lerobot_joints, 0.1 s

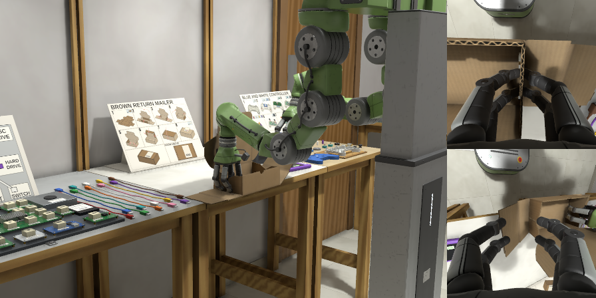R joints 12 -26 81 57 142 153 25, 453 -172 132, 0 41 -91, 1 91 41, 51, tips 18 -33 147, 18 34 147, -18 33 146, -18 -30 146. L joints -10 -2 32 79 126 140 46, 483 127 16, 0 0 -100, 0 100 0, 0, tips 19 6 144, 18 -8 145, -18 -7 144, -18 7 144. Torso joints 713. Base. Camera -755 1527 500, 66 -73 -18, -74 -67 0
{"right_j1.pos": 11.6, "right_j2.pos": -26.2, "right_j3.pos": 81.2, "right_j4.pos": 56.9, "right_j5.pos": 141.6, "right_j6.pos": 153.1, "right_j7.pos": 25.0, "right_grip.pos": 40, "right_thumb_x.pos": 18.3, "right_thumb_y.pos": -33.0, "right_thumb_z.pos": 146.8, "right_index_x.pos": 18.4, "right_index_y.pos": 33.7, "right_index_z.pos": 146.8, "right_middle_x.pos": -18.4, "right_middle_y.pos": 32.5, "right_middle_z.pos": 146.4, "right_ring_x.pos": -18.4, "right_ring_y.pos": -29.6, "right_ring_z.pos": 146.3, "left_j1.pos": -9.8, "left_j2.pos": -2.0, "left_j3.pos": 31.6, "left_j4.pos": 79.3, "left_j5.pos": 126.2, "left_j6.pos": 139.8, "left_j7.pos": 45.8, "left_grip.pos": 0, "left_thumb_x.pos": 19.2, "left_thumb_y.pos": 5.7, "left_thumb_z.pos": 144.4, "left_index_x.pos": 18.4, "left_index_y.pos": -8.0, "left_index_z.pos": 144.9, "left_middle_x.pos": -18.4, "left_middle_y.pos": -6.7, "left_middle_z.pos": 143.6, "left_ring_x.pos": -18.4, "left_ring_y.pos": 7.2, "left_ring_z.pos": 143.8, "t1.pos": 712.8, "forward.pos": 0.0, "left.pos": 0.0, "turn_left.pos": 0.0}

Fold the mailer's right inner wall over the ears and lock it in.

{"right_j1.pos": 18.6, "right_j2.pos": -21.6, "right_j3.pos": 81.6, "right_j4.pos": 48.0, "right_j5.pos": 143.2, "right_j6.pos": 150.9, "right_j7.pos": 18.6, "right_grip.pos": 40, "right_thumb_x.pos": 18.3, "right_thumb_y.pos": -33.4, "right_thumb_z.pos": 146.9, "right_index_x.pos": 18.4, "right_index_y.pos": 33.5, "right_index_z.pos": 146.7, "right_middle_x.pos": -18.4, "right_middle_y.pos": 32.6, "right_middle_z.pos": 146.9, "right_ring_x.pos": -18.4, "right_ring_y.pos": -32.2, "right_ring_z.pos": 146.3, "left_j1.pos": -9.8, "left_j2.pos": -1.1, "left_j3.pos": 28.9, "left_j4.pos": 80.4, "left_j5.pos": 126.8, "left_j6.pos": 138.9, "left_j7.pos": 46.5, "left_grip.pos": 0, "left_thumb_x.pos": 19.5, "left_thumb_y.pos": -5.9, "left_thumb_z.pos": 138.5, "left_index_x.pos": 18.4, "left_index_y.pos": 4.1, "left_index_z.pos": 141.8, "left_middle_x.pos": -18.4, "left_middle_y.pos": 5.8, "left_middle_z.pos": 139.1, "left_ring_x.pos": -18.4, "left_ring_y.pos": -4.6, "left_ring_z.pos": 140.1, "t1.pos": 712.3, "forward.pos": 0.0, "left.pos": 0.1, "turn_left.pos": 0.0}
